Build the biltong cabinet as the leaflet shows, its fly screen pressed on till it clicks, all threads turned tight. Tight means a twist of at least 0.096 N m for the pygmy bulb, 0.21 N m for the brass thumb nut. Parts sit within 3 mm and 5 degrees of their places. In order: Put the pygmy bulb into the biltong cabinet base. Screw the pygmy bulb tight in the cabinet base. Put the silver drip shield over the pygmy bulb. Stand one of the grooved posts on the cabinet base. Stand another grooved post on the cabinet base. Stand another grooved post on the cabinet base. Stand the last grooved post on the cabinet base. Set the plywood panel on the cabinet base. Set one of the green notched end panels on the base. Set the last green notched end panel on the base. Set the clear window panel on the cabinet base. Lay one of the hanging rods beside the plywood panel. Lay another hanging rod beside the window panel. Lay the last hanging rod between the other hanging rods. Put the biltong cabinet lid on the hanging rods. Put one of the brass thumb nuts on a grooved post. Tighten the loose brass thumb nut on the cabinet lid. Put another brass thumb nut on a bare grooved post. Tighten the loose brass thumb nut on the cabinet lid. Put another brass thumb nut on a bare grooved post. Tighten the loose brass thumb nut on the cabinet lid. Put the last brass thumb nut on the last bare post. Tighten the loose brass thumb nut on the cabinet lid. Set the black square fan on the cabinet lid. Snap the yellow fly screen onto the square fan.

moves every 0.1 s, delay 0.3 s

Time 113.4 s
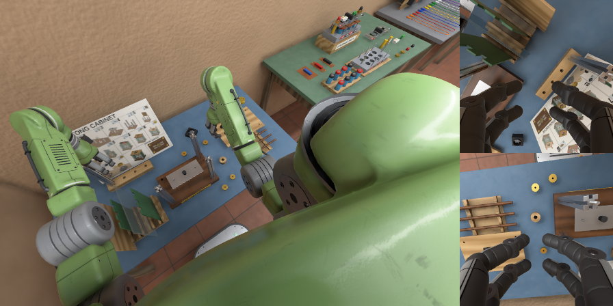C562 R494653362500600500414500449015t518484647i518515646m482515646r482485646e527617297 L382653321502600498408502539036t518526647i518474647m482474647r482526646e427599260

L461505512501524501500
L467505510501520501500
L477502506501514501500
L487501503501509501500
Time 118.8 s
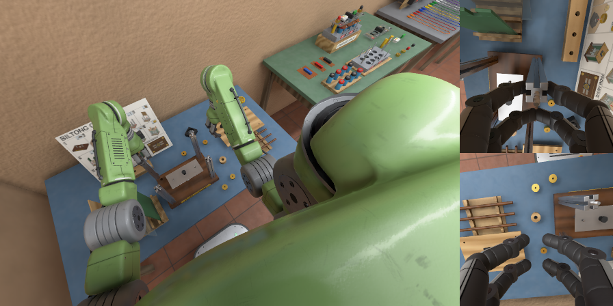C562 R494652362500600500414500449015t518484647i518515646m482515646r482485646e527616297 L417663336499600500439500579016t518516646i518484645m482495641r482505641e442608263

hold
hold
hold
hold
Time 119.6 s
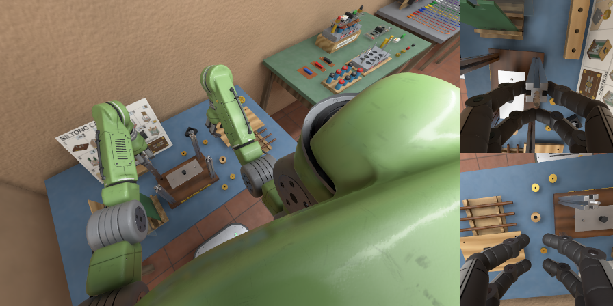C562 R494652362500600500414500449015t518484647i518515646m482515646r482485646e527616297 L418663336500600500439500579016t518516646i518484645m482495641r482505641e443608263

hold
hold
L501499498
L501500498
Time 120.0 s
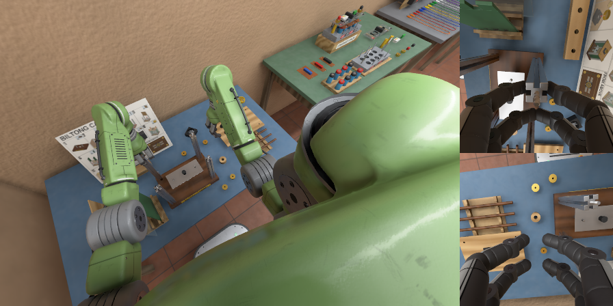C562 R494652362500600500414500449015t518484647i518515646m482515646r482485646e527616297 L418663337500600500439500579016t518516646i518484645m482495641r482505641e442608263

L501501498
L500501499
L500501499
hold
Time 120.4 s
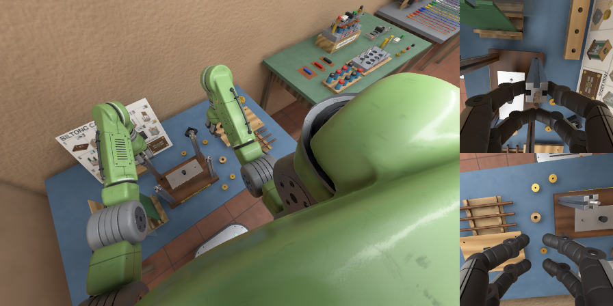C562 R494652362500600500414500449015t518484647i518515646m482515646r482485646e527616297 L418664336500600500439500579016t518516646i518484645m482495641r482505641e443608263

L501500498
L501500498
L501501498
L501501498501500500500
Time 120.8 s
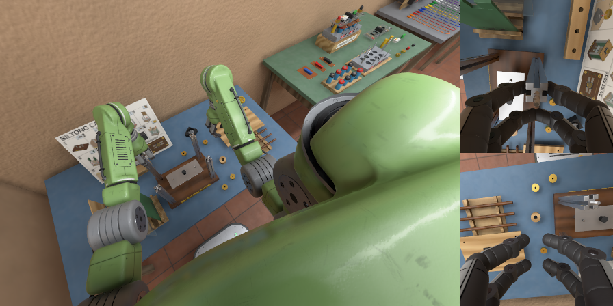C562 R494652362500600500414500449015t518484647i518515646m482515646r482485646e527616297 L418665336500600500439500579016t518516646i518484645m482495641r482505641e443609263

hold
L500500498
L500502499
L500504499
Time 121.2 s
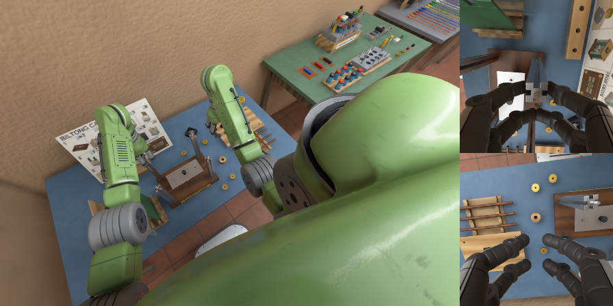C562 R494652362500600500414500449015t518484647i518515646m482515646r482485646e527616297 L419666336500600500439500579016t518516646i518484645m482495641r482505641e443610263

L500504499
L501505498
L501507498
L500509499
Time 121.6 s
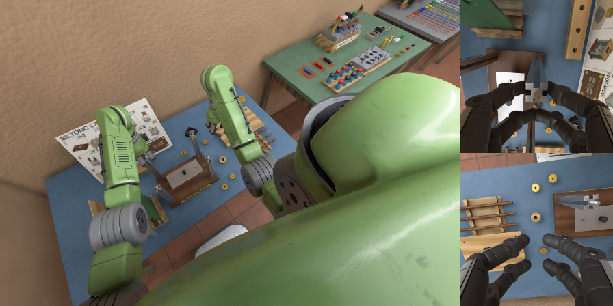C562 R494652362500600500414500449015t518484647i518515646m482515646r482485646e527616297 L418667336500600500439499579016t518516646i518484645m482495641r482505641e443610262

L500508499
L500506498
L500502499
hold
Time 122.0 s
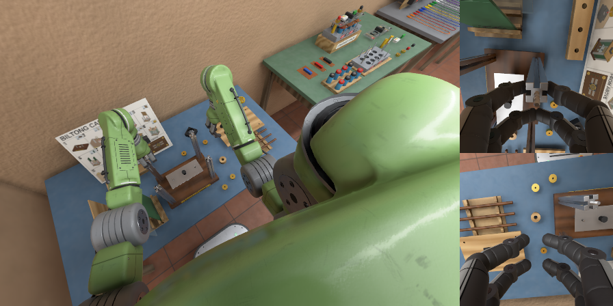C562 R494652362500600500414500449015t518484647i518515646m482515646r482485646e527616297 L418671336500600500439500579016t518516646i518484645m482495641r482505641e443612262

hold
hold
Lt500476488i500534482m500523486r500477486
L500499498t500491497i500513496m500508496r500492496
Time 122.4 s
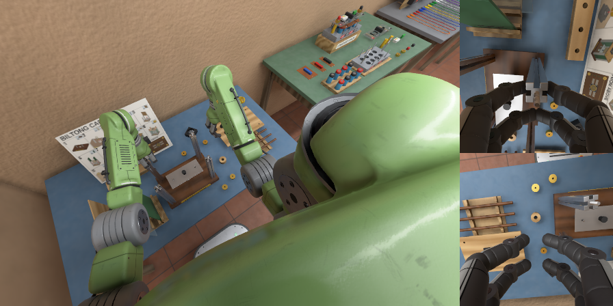C562 R494652362500600500414500449015t518484647i518515646m482515646r482485646e527616297 L418672336500600501439499579016t518516646i518484645m482495641r482505641e443612263

L500498498t500501500i500500501m500500501r500500501
Lt500501500i500499500m500499500r500501500
L501498499t500501499i500499499m500499499r500501499
Lt500501499i500498499m500499499r500502499
Lt500505500i500495500m500492501r500508501
Lt500507500i500493500m500488503r500512503
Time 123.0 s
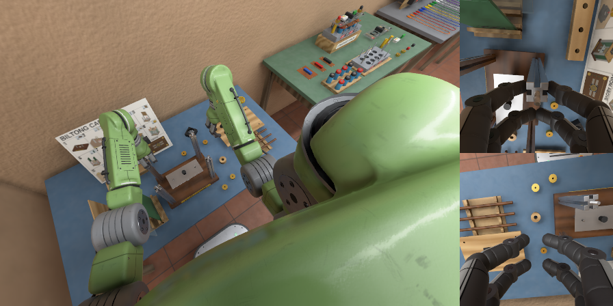C562 R494652362500600500414500449015t518484647i518515646m482515646r482485646e527616297 L418671336500600500439500579020t518518646i518482646m482493642r482507642e443612262

Lt500506501i500495501m500487504r500513504
Lt500502500m500490503r500510503
R500499499500499500500 L500498499m500493502r500507502
R500499499500494500500 L500492499t500499500
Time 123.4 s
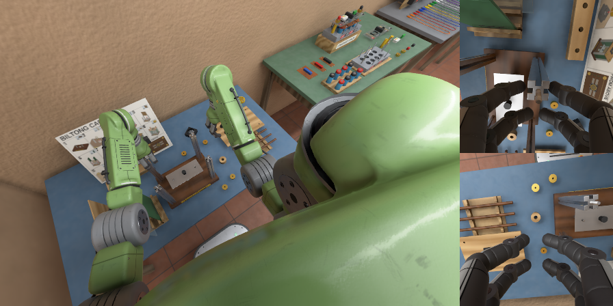C562 R494652362500600500414500449015t518484647i518515646m482515646r482485646e527616297 L418671336500600500439499579030t518523646i518478646m482487643r482513643e443612262

R500499498500486500500e501493498 L500484499r500502501
R501500498500475500500e502485496 L500473498
R501499498500466500500 L500465497t500498501i500503500m500502501r500498501
R500499498500461500500e501487497 L498462493t500493500i500505500m500504500r500496500
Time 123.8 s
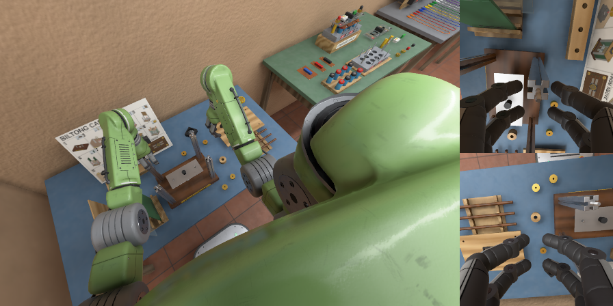C562 R494652362500600500416500446015t518484647i518515646m482515646r482485646e527616297 L418670336500600501439499579034t518525646i518475647m482476646r482524646e443612262

R500499499501458500500 L494464488t500495500i500505500m500505500r500495500
R500499499500457500500 L488475478t500495500i500505500m500505500r500495500
R500499499500456500500e500496500 L483487467t500496500i500505500m500505500r500495500
R500499498500456500500e500502501 L477498457t500497499i500505499m500504499r500496499
